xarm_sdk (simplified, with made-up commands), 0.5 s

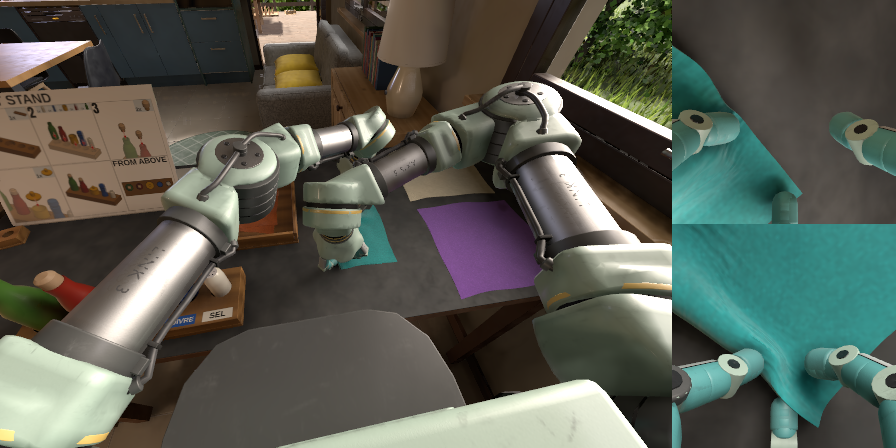R 416 -80 21, 31 -12 -94, -94 -17 -29, 30, tips 0 -23 147, 20 12 147, -19 11 147. L 638 -145 23, 41 7 -91, 90 15 42, 63, tips 0 40 147, 34 -19 146, -35 -19 146. Base. Head -10 48. Camera 103 -15 478, 66 -12 -75, -17 -98 0
right.set_servo_cartesian([416.4, -80.4, 20.9, -163.2, -9.4, -82.6])
right.set_gripper_position(179)
right.move_thumb(0.0, -23.1, 146.6)
right.move_index(20.2, 11.7, 146.9)
right.move_middle(-19.5, 11.3, 146.6)
left.set_servo_cartesian([637.6, -145.0, 23.0, 155.4, 0.1, 99.2])
left.set_gripper_position(379)
left.move_thumb(0.0, 40.1, 146.9)
left.move_index(34.5, -19.5, 146.3)
left.move_middle(-34.5, -19.2, 146.3)
base.move(0.0, 0.0, 0.0)
head.move(-10.0, 48.1)

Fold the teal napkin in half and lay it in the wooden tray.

right.set_servo_cartesian([414.7, -80.0, 20.2, -162.8, -5.9, -84.2])
right.set_gripper_position(61)
right.move_thumb(0.0, -13.2, 146.8)
right.move_index(10.9, 6.3, 146.7)
right.move_middle(-12.8, 7.2, 146.8)
left.set_servo_cartesian([636.0, -142.6, 20.1, 155.3, 0.0, 99.2])
left.set_gripper_position(282)
left.move_thumb(0.0, 30.7, 146.9)
left.move_index(28.3, -16.4, 146.6)
left.move_middle(-28.0, -16.1, 146.7)
base.move(0.0, 0.1, 0.0)
head.move(-10.1, 48.1)
